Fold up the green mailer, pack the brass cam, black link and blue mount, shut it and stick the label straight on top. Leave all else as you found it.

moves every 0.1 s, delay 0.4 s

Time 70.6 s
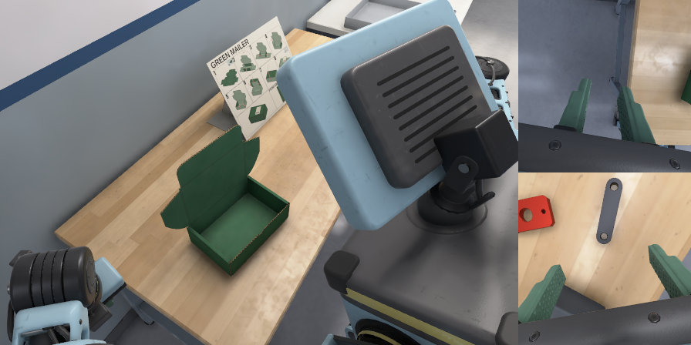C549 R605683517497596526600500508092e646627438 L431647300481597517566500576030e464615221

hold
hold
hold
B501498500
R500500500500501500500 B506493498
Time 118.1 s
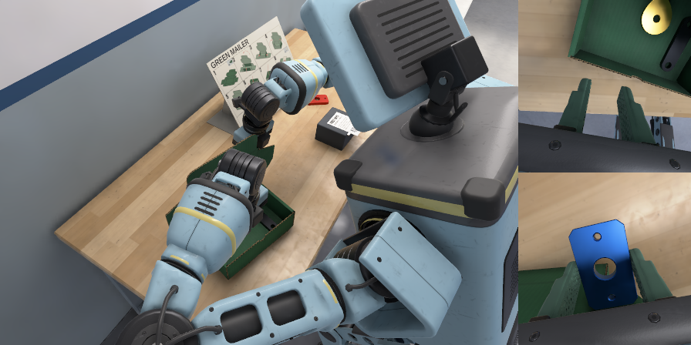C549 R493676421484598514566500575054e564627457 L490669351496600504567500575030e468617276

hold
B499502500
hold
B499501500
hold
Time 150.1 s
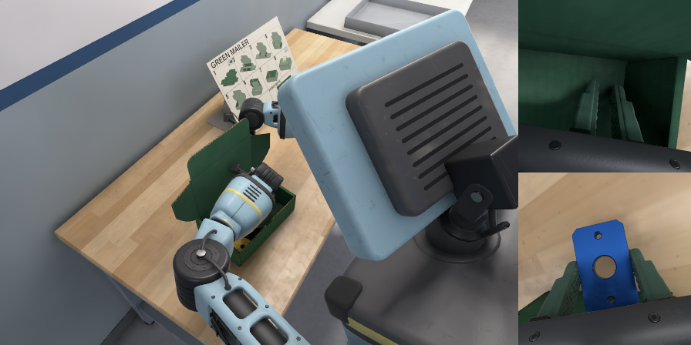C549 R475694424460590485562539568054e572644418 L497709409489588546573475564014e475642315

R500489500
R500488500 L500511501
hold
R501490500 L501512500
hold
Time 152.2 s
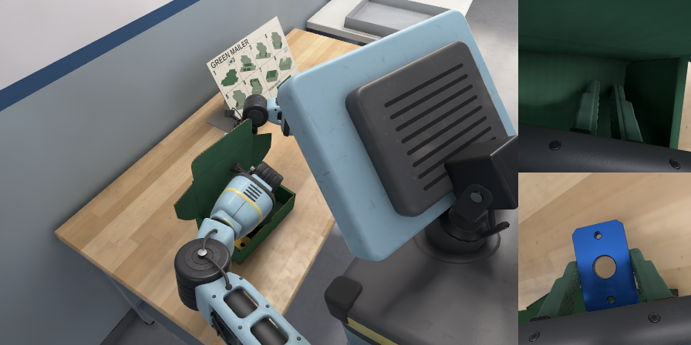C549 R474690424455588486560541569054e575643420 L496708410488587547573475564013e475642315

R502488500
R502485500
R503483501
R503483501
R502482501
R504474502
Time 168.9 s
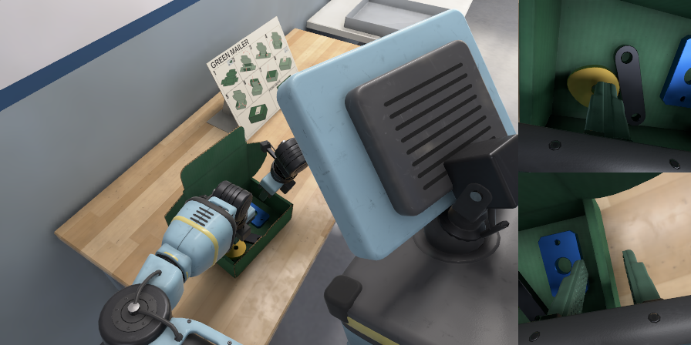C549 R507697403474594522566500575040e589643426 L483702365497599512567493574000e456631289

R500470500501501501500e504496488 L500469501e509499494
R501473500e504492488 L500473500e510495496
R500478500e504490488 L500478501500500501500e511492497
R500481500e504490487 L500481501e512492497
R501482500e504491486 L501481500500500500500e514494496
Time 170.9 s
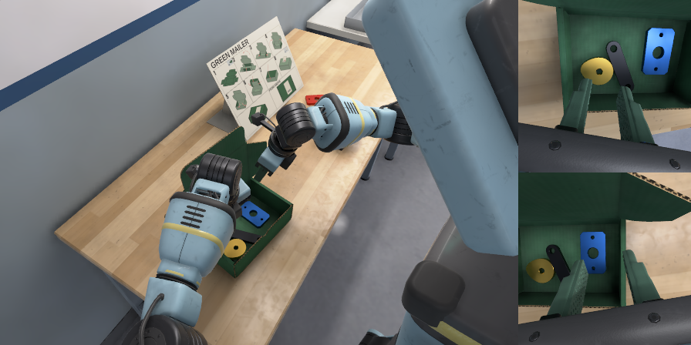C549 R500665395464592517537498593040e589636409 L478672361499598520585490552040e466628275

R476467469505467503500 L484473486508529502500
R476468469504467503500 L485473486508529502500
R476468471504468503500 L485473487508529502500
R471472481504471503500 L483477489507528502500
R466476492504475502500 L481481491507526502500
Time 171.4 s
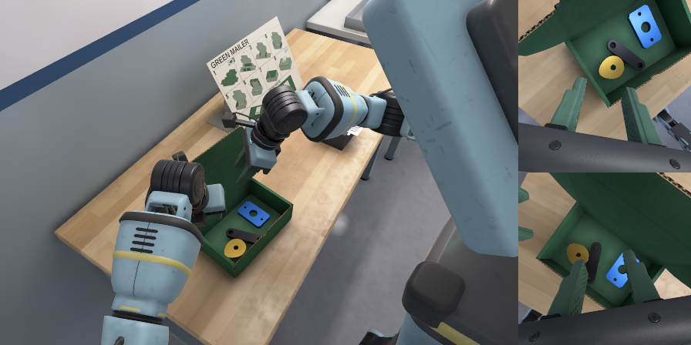C549 R485645376454589497469488594040e577625406 L468655353513593534599490491040e460623262

R465484503503482501500 L480491499505520502500
R466489512502488501500 L479500505504513502500
R467492516502491502500 L479505509503511501500
R479495511501494501500 L473511514503510501500e503496521
R492498504 L466517520503510501500e505495532
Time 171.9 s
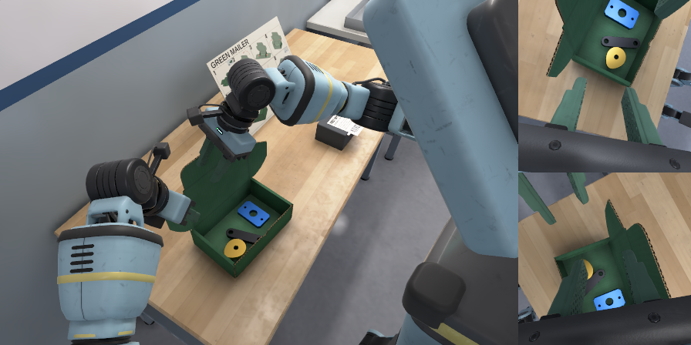C549 R469633370456588482433481571040e563613396 L459646349525590536586496449040e459619258

L474515517502507501500
L490508508
hold
L500499499
hold
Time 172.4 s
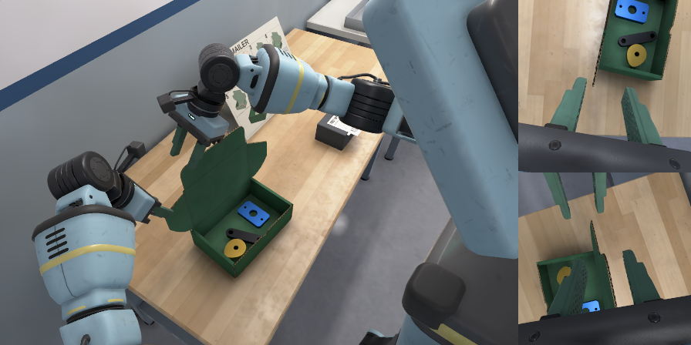C549 R459631375457588479426480565040e556607388 L445652357532588535575499434040e461618270

hold
hold
R500500501 L500500501
hold
hold
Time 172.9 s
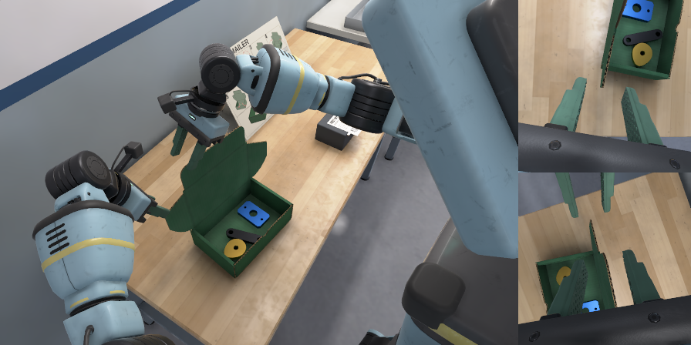C549 R460630375457588479427479565040e556607388 L444653357531588536575500434040e462618271

R500502500 L500501501
R501511500 L503507503
R502521500 L506514505
R502525500 L507517506
R501522500 L507516507
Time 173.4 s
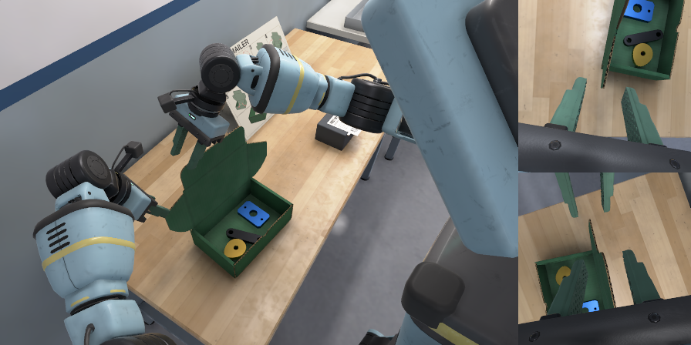C549 R460631375457588479427479565040e556607388 L444653357531588536575500434040e462618271

R501513500500500501500 L506516506
R501505500 L506515505
L504509503
hold
hold
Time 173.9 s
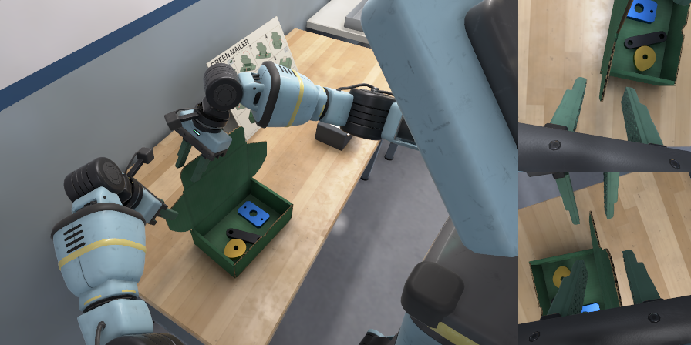C549 R460642375457588479427479565040e558615390 L448661361531588536575500434040e463623272

hold
hold
hold
R499499499
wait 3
L500500500500500500460
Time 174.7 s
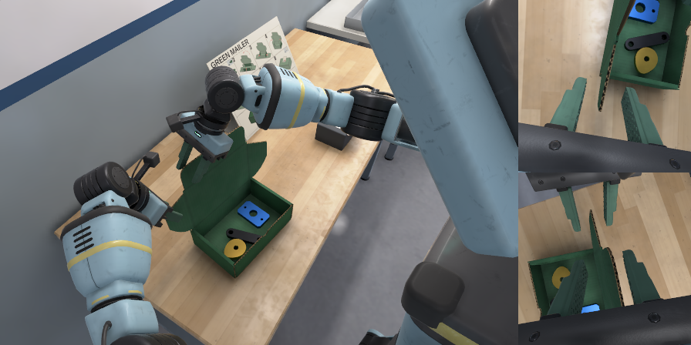C549 R460642375456588479427479565040e558615390 L449664361531588536575500434040e463624273

hold
hold
hold
hold
hold
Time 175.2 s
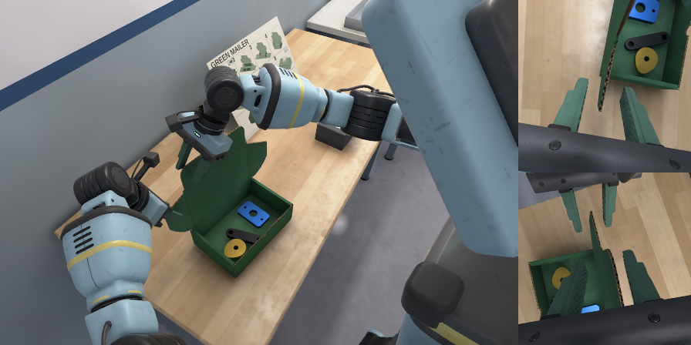C549 R460642375456588479427479565040e558615390 L449664361531588536575500434015e463624273

R505499496
R514497488e510503512
R520499484
R520503484
R517510485
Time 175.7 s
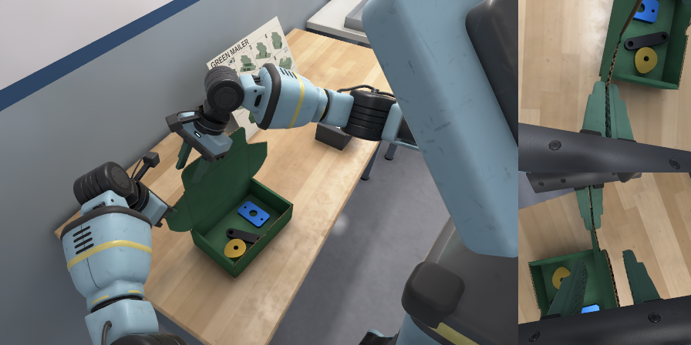C549 R461641374456588479427479565040e559615391 L449664361531588535575500434002e463624273

R515517486
R512523489
R508526493
R503526497
R499524500 L498500500500499500500
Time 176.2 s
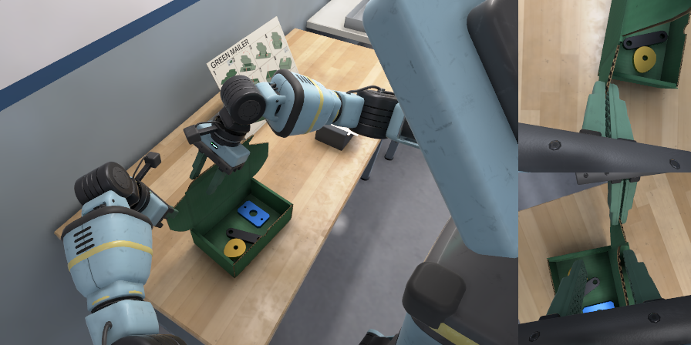C549 R472645365456587480427478565041e565620397 L449664361531588535574500433002e464624273

R497521502 L499500500
R496516502
R505504503
R522490503500500500500
R534484509
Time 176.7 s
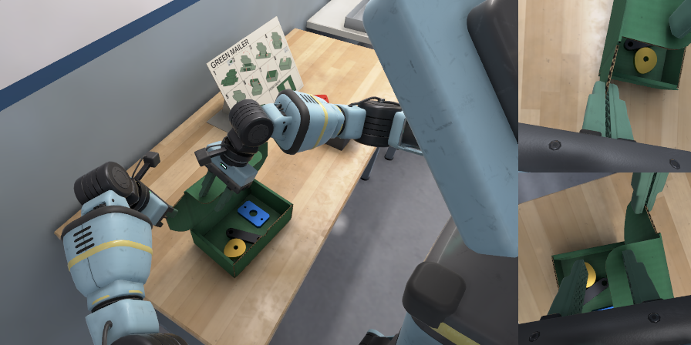C549 R473656364457588479427479564040e567627397 L449664361531588536575500434002e463624273

R537483517499500498500
R536488527498500497500e530495524
R534492537498500497500e534495524
R534494543497500496500e536497522
R534495544497500496500e535498519
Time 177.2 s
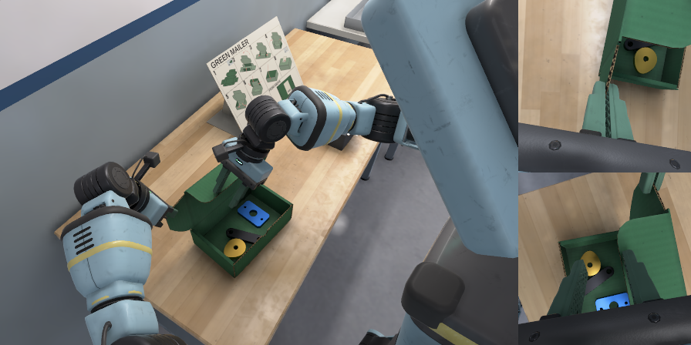C549 R487650369457588479426480564040e576628405 L449664361531588536575500434002e463624273

R531497544497502497500e533498516
R525499545496504497500e529497513
R517502547496508496500
R509506548495512497500
R502509544495514498500
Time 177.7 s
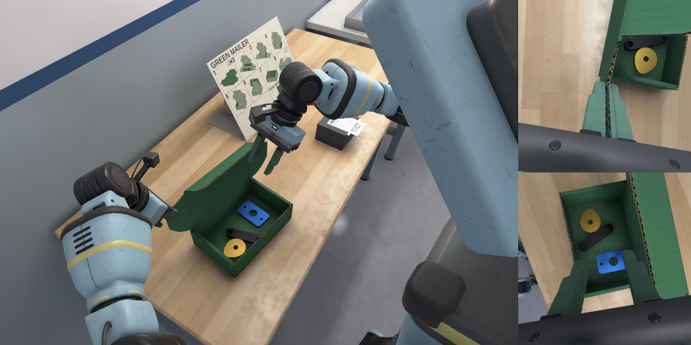C549 R506648392462589475427488567040e596626416 L449664361531588536575500434002e463624273

R498513540496514497500
R494516530496512498500
R490518518498508499500
R488521507499504499500
R487523500
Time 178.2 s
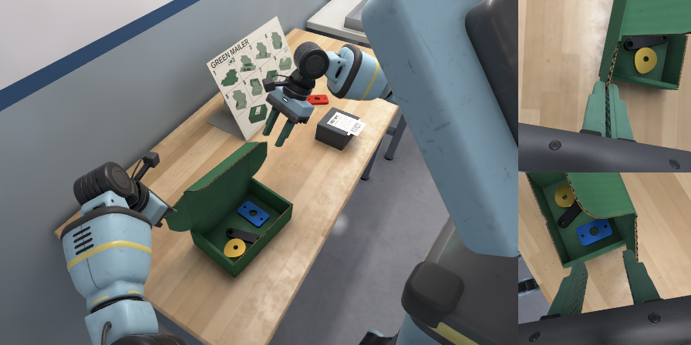C549 R509651414460588475442497582040e603626419 L449664361531588536575500434002e463624273

R489519498
R495509498
hold
hold
hold
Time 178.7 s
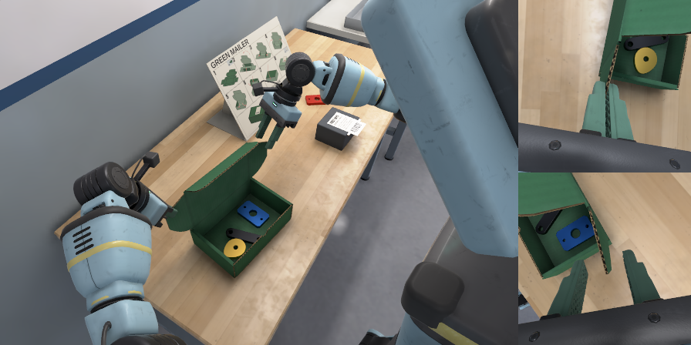C549 R503662419460588476449500586040e598630416 L449664361531588536575500434002e463624273

R500500500500500500460
hold
hold
hold
hold
hold
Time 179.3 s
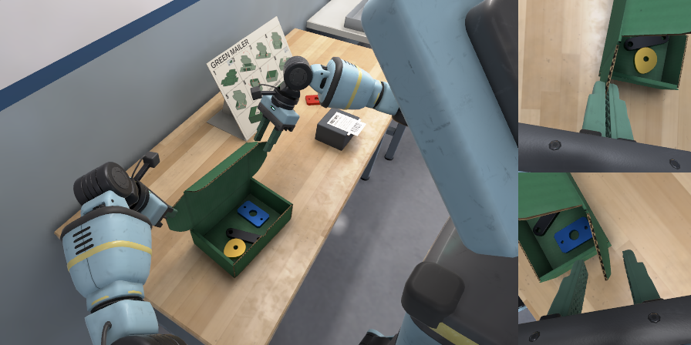C549 R503662419460588476449500586032e598630416 L449664361531588536575500434002e463624273

R500500500500503500500 L501500499500496500500
R501500499500507501500 L503500497500489500500
R501500499500508501500 L507500496500480500500
R501500499500506500500 L510500494500470500500
R501500497500513500500 L512500495500465500500
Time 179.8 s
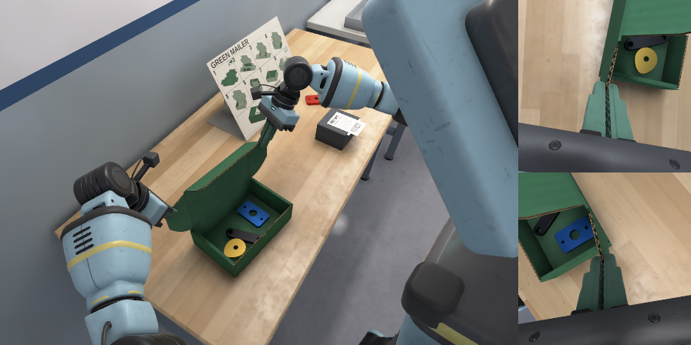C549 R503662418460588476450500586002e599630416 L449664361530588536577500436002e463624272

R503499493500526500500e511513498 L513500497500464499500e502514482
R504499490500535500500 L515501498500463499500e509527495
R503499487500538501500 L515501499501462500500e512530503
R502500486501539502500 L515502500502461500500e510521509
R501500485501539503500 L514502502503461500500e509514515
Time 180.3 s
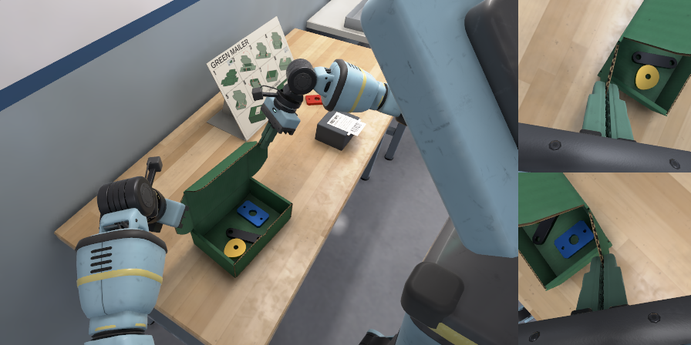C549 R503662416455588485468500595002e603634416 L453663359509588546598501480002e462630259

R500501485501538505500 L514503502504463501500
R501502485502536508500 L515504501507465503500
R503504486504532510500 L515506499510469506500
R507507487506525513500 L515509496512476508500
R510509488509518516500 L514512493514483510500
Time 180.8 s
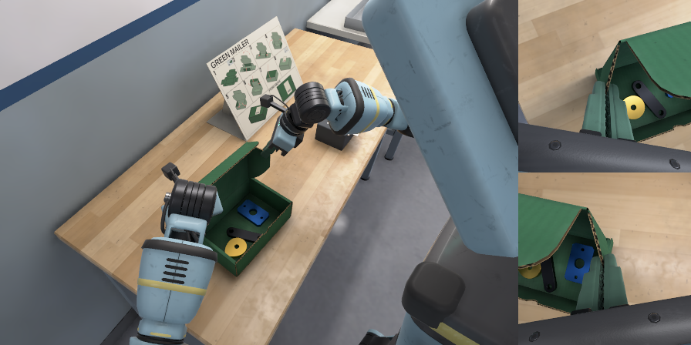C549 R504663407454585524544498590002e600640412 L463664360470585542583501556002e468641265

R513512490511510517500 L513515490515490513500
R514515491513505517500 L512518487514496515500
R514517492514503517500 L511521487514498515500e509518476
R513518493514502516500 L509522488513498514500e509517478
R512518495513501514500 L507522489511499513500e510516481
